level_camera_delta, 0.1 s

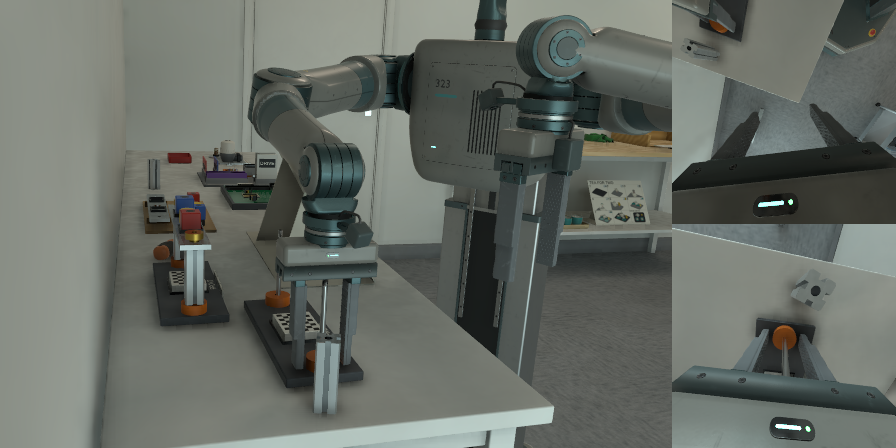R 2 395 847, 0 100 0, -95 0 -31, 56. L 250 230 792, 0 100 0, 70 0 71, 94. Base. Camera 427, 1 24 97, 100 -5 0

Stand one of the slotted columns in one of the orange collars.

R500489500 L500500500500500500500 B500500500
